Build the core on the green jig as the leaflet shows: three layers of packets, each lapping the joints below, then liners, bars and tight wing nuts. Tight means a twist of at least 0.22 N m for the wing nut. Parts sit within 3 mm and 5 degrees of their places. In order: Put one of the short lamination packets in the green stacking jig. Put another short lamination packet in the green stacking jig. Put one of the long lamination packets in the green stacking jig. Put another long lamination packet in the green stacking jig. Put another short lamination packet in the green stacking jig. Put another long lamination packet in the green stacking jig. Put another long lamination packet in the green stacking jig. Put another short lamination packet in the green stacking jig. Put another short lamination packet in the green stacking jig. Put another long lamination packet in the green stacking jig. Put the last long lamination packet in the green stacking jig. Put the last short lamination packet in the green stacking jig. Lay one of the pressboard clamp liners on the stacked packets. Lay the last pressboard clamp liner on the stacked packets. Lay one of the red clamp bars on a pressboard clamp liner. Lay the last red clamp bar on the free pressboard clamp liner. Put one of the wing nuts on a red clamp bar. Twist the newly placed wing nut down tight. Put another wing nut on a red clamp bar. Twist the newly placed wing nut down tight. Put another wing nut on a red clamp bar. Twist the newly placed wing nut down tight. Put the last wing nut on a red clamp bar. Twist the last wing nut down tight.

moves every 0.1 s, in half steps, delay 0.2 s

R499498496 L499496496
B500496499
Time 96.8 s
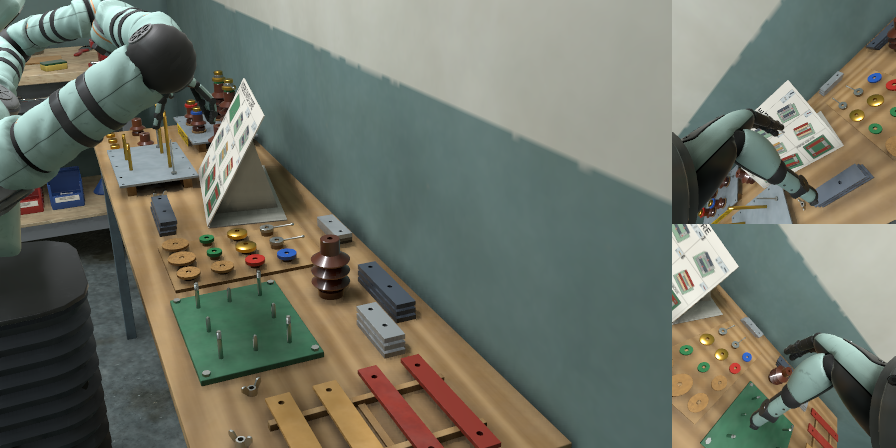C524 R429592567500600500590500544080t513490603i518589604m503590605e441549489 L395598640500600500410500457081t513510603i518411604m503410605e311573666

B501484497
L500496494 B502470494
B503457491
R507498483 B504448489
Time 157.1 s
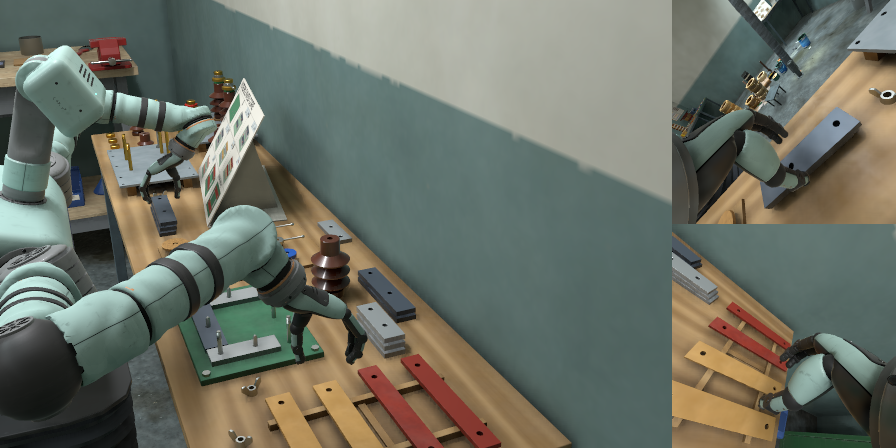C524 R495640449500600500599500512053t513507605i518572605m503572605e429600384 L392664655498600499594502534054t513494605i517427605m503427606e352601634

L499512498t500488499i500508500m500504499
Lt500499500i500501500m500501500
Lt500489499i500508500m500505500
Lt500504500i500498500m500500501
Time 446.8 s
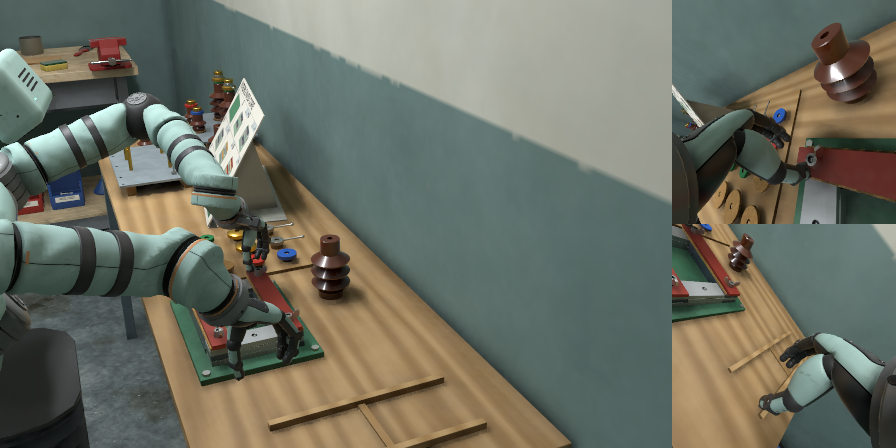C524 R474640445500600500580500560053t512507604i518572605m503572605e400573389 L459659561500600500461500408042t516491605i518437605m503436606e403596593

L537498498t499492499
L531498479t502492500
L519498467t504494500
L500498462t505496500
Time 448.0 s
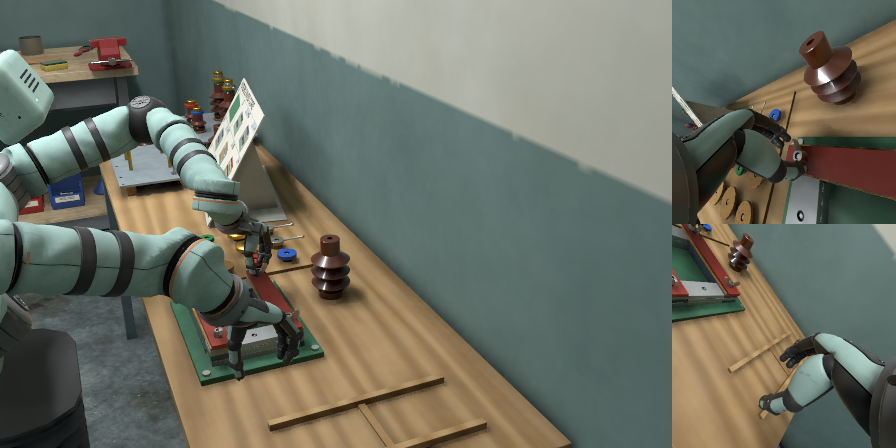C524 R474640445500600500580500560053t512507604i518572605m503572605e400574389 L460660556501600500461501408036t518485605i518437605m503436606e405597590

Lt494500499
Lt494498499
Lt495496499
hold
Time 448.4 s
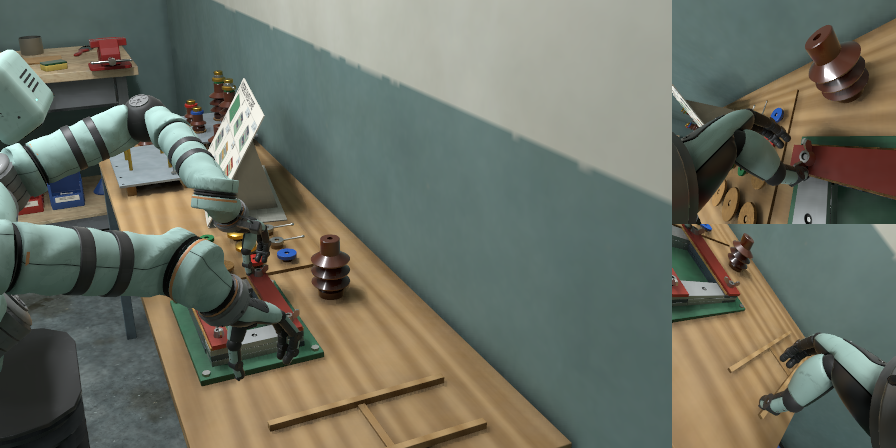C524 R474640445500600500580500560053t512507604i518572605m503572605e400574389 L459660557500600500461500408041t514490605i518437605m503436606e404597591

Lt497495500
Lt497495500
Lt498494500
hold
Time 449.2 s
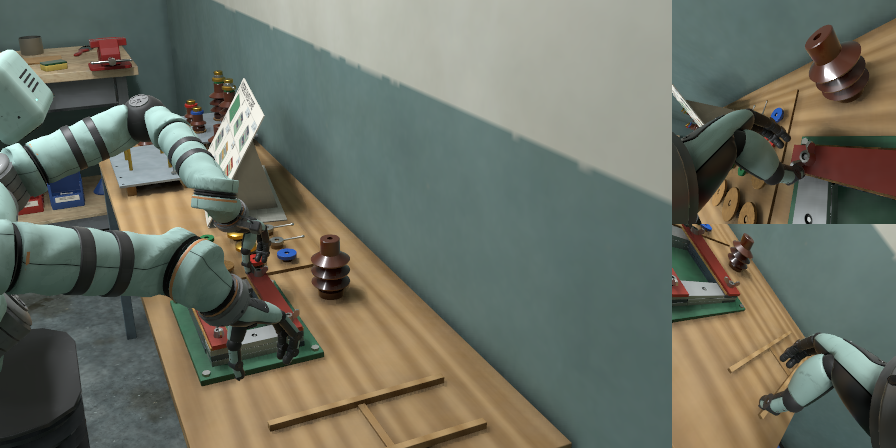C524 R474640445500600500580500560053t512507604i518572605m503572605e400574389 L459660558500600500461501408037t511485605i518437605m503436606e404597591

L515496520t501495500
L521496512
L523498505
L519498500t504495500
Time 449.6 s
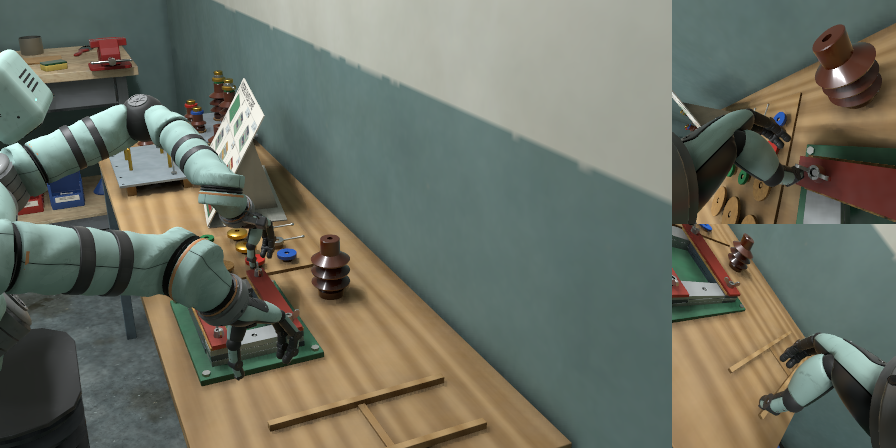C524 R474640445500600500580500560053t512507604i518572605m503572605e400574389 L462660562500600500461500408037t510486604i518437605m503436606e403597593

L518498496t506494500
L515498493t509494500
L514498491t512494500
L511498490t514494500
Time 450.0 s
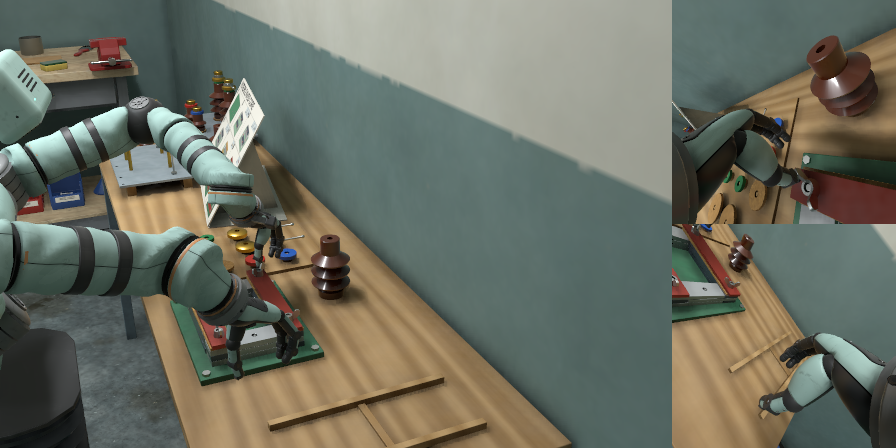C524 R474640445500600500580500560053t512507604i518572605m503572605e400574389 L466660562500600500461500408037t504486604i518437605m503436606e404598591

L511498488t517494500
L511498488t519495500
L510498486t521496500
L508498487500498500500t523497500
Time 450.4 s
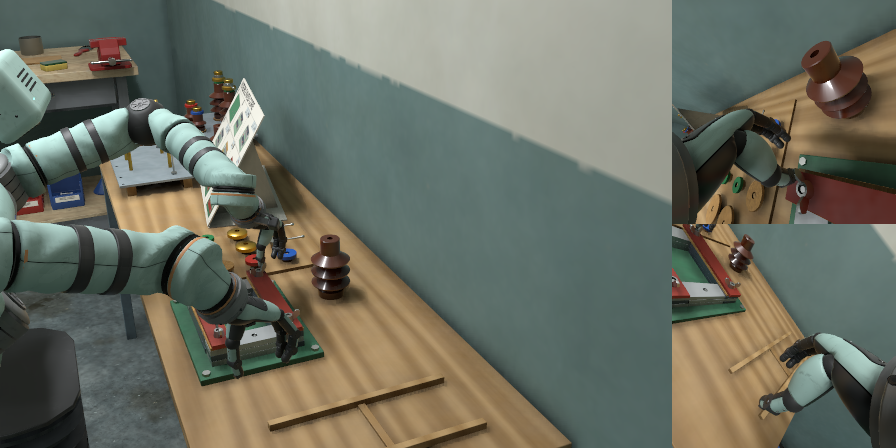C524 R474640445500600500580500560053t512507604i518572605m503572605e400574389 L467660561500600500460500408034t502483603i518437605m503436606e406598589

L508496487t525499501
L510496486t527500501
L510498486t528501500
L510498486t529502500
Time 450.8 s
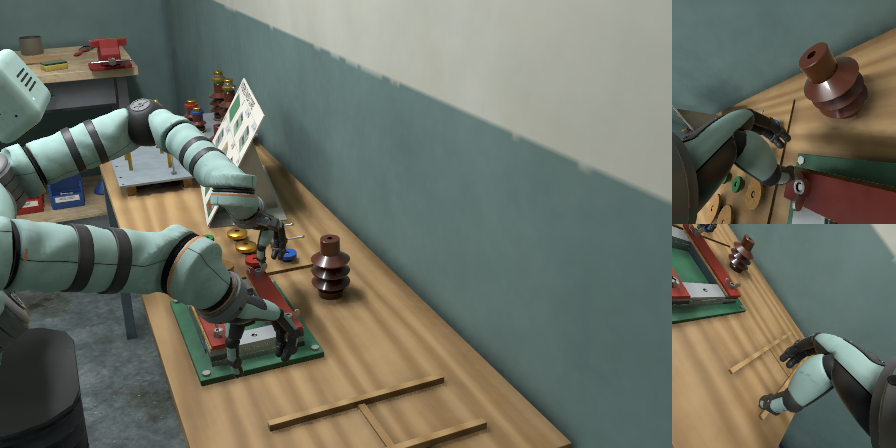C524 R474640446500600500580500560053t512507604i518572605m503572605e400574389 L467660560500600500460500408031t503480603i518437605m503436606e406598588

L510498486t529503500
L510498486t529505500
Lt529506500
Lt530507500
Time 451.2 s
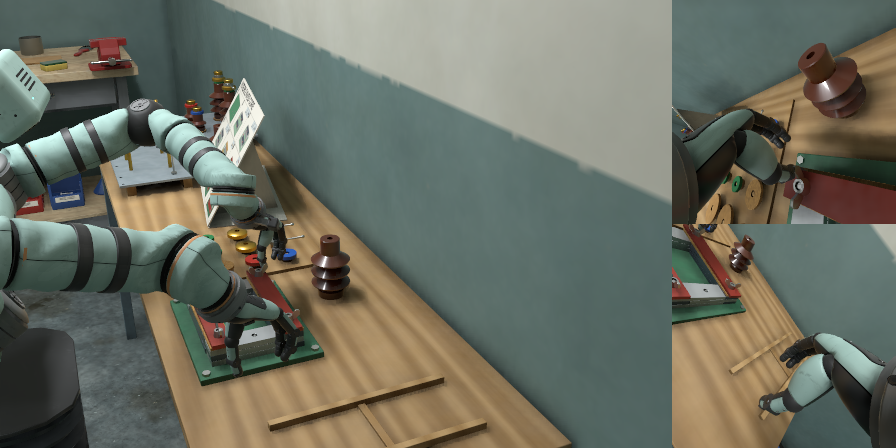C524 R474640446500600500580500560053t512507604i518572605m503572605e400574389 L467660559500600500460500409030t504479603i518437605m503436606e406598588

Lt530508500
hold
L509498489t531509499
L505496496t531510499
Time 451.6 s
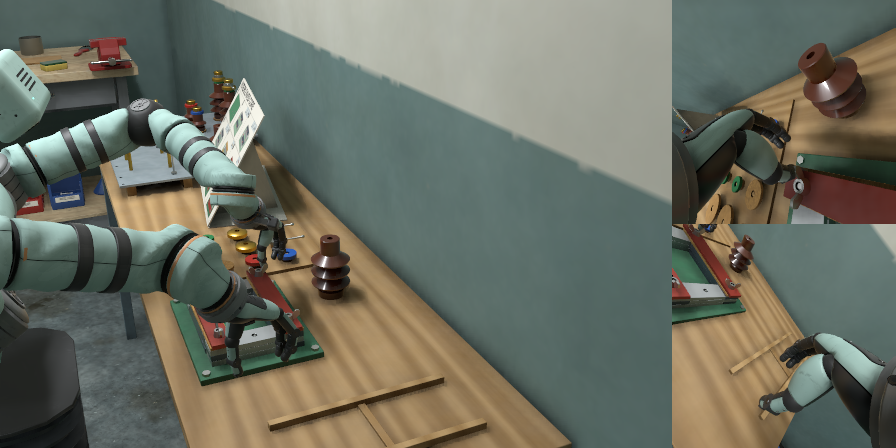C524 R474640446500600500580500560053t512507604i518572605m503572605e400574389 L467660559500600500460500409030t505479603i518437605m503436606e406598588

L503492501t530510499
L504484499t528509499
L505472496
L503462495
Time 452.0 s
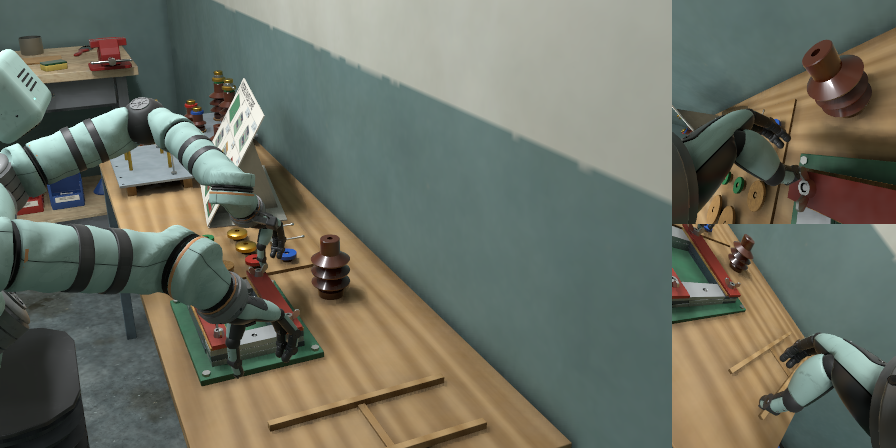C524 R474640446500600500580500560053t512507604i518572605m503572605e400574389 L466659561500600500459500409035t510484604i518437605m503436606e405598590

L502462493t522508499
L497480497t496501501
Lt485497502
Lt484495502
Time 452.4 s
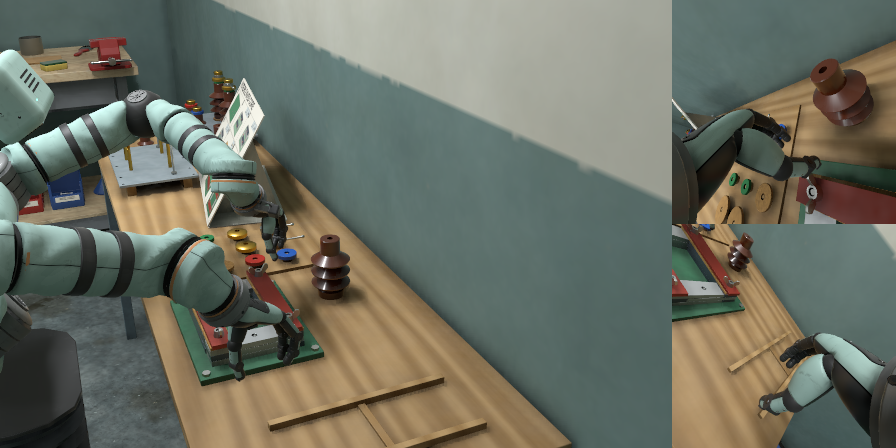C524 R475640444500600500580500560053t512507604i518572605m503572605e400574389 L467653560500600500460500408041t534490603i518437605m503436606e404594589

Lt490496501
Lt492498500
hold
L497498499
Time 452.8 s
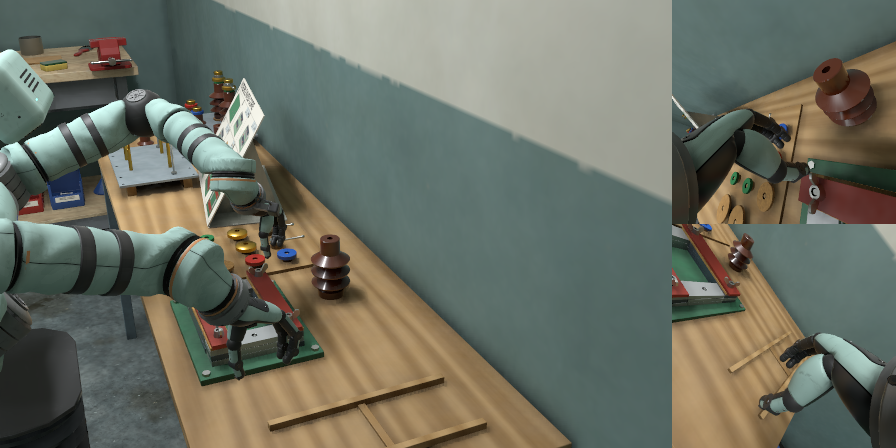C524 R474640445500600500580500560053t512507604i518572605m503572605e400574389 L467653561500600500461500408037t517486605i518437605m503436606e404594589

hold
hold
L482486504t500502500i500498500m500498500
L465474507t500507500i500492500m500493500
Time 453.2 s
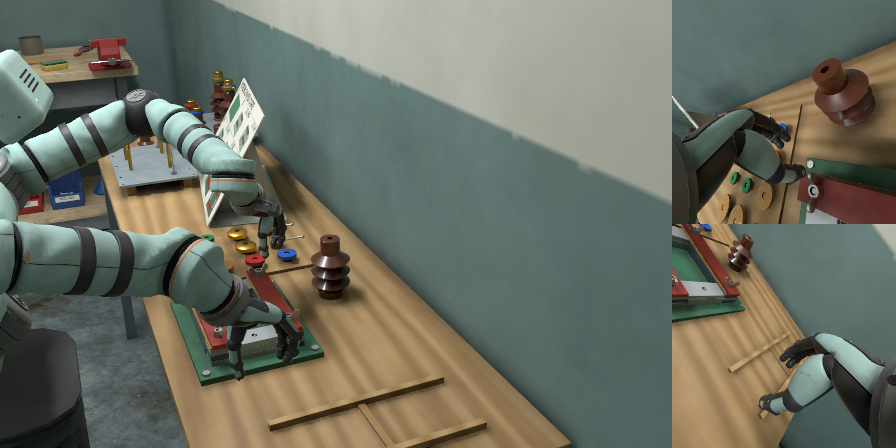C524 R474640445500600500580500560053t512507604i518572605m503572605e400574389 L467653561500600500461500408037t513485605i518437605m503436606e404594589

L443466512t500513500i500487500m500487500e473484532
L425462516t500517500i500483500m500483500e462480544
L418464518t500518499i500483500m500482500e454472540
L416464519t500514498m500486499
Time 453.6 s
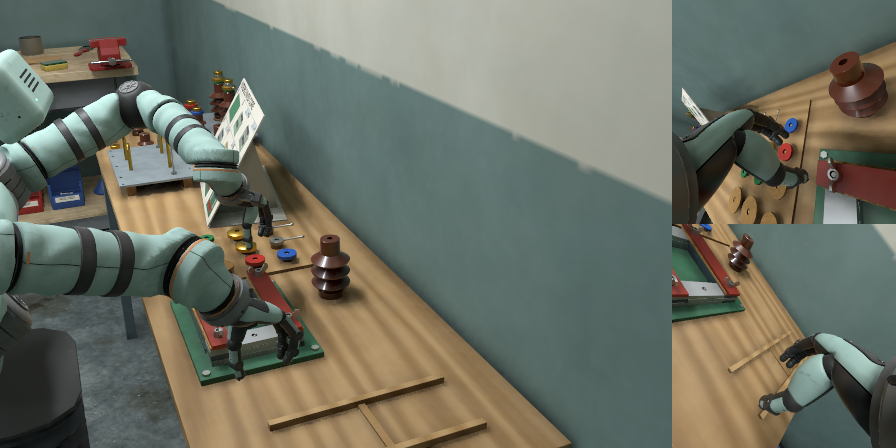C524 R474640445500600500580500560053t512507604i518572605m503572605e400574389 L458648563501600500461500408054t513494605i518427606m503427606e400590594

L417464517i500492498
L419464516i500497499
L427468515
L439472514
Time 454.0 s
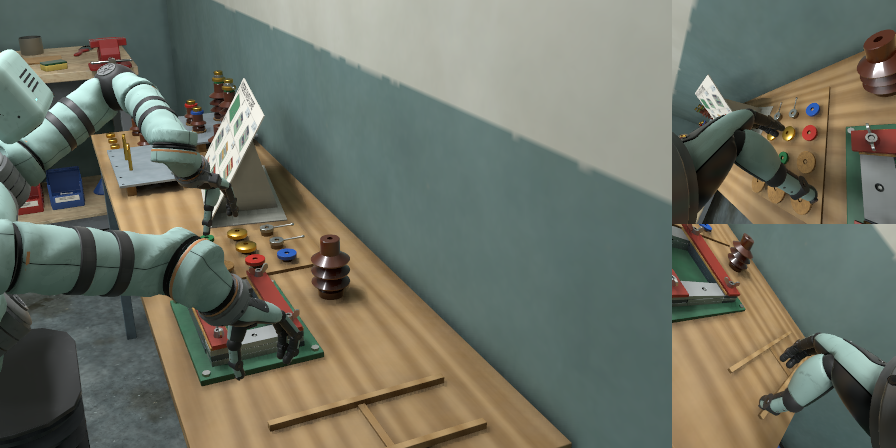C524 R474640445500600500580500560053t512507604i518572605m503572605e400574389 L440641566501600500461501408081t513509603i518412604m503411605e388584603

L455480510
L469486508
L482492504
L494496500
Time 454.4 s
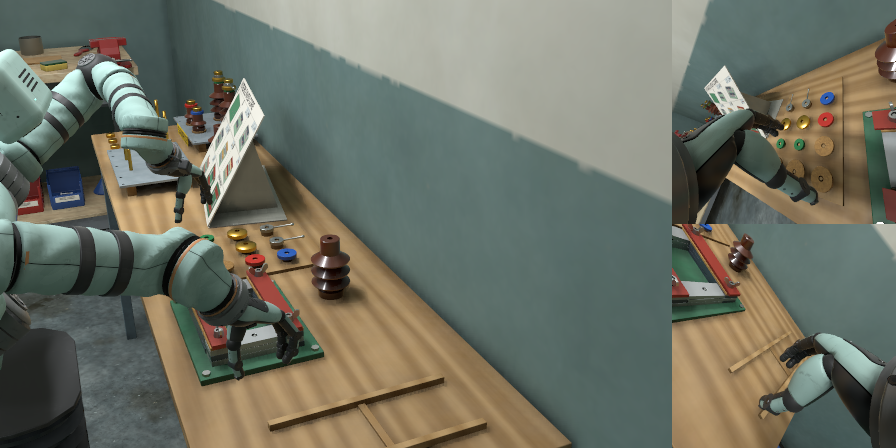C524 R474640445500600500580500560053t512507604i518572605m503572605e400574389 L429636569501600500461500408081t513510603i518411604m503411605e379580608

hold
hold
hold
hold
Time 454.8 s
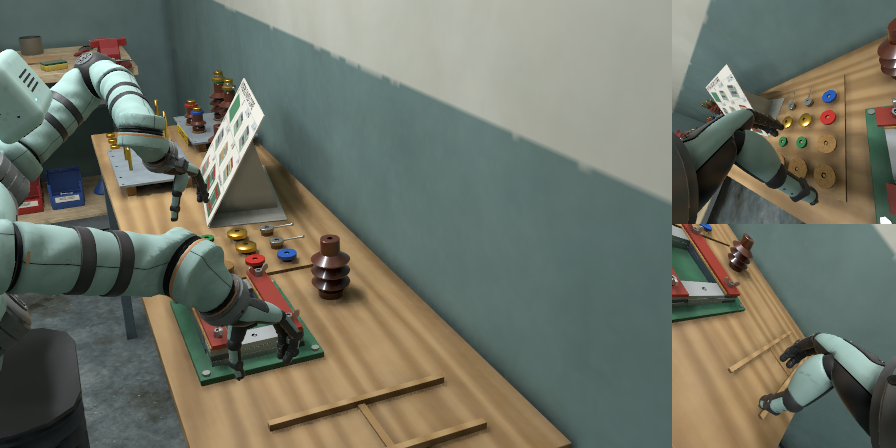C524 R474640445500600500580500560053t512507604i518572605m503572605e400574389 L427635569500600500461500408081t513510603i518411604m503411605e378579608

hold
hold
hold
hold
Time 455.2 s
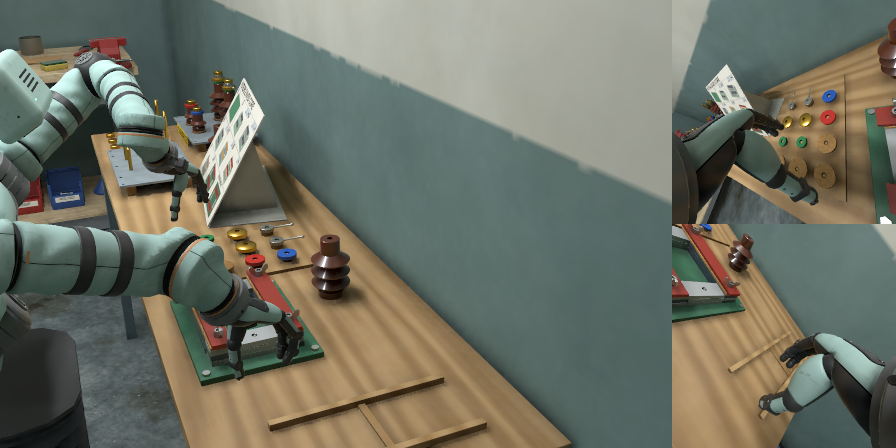C524 R474640445500600500580500560053t512507604i518572605m503572605e400574389 L427635569500600500461500408081t513510603i518411604m503411605e378579608

hold
hold
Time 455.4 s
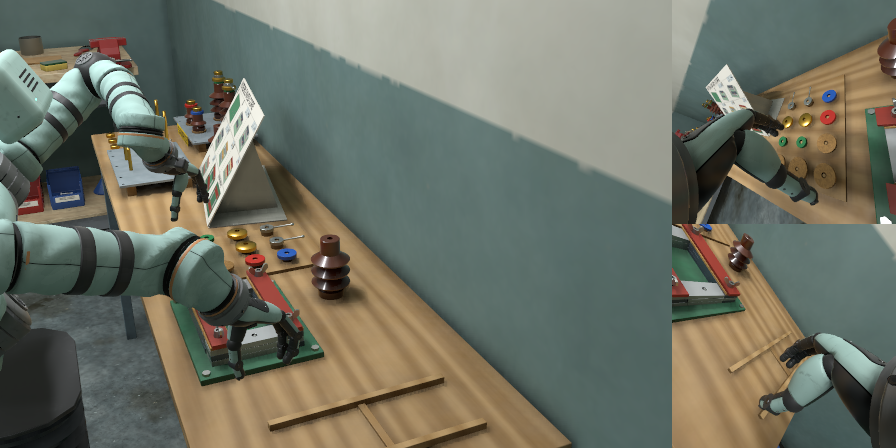C524 R474640445500600500580500560053t512507604i518572605m503572605e400574389 L427635569500600500461500408081t513510603i518411604m503411605e378579608

hold
hold
hold
hold
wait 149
done
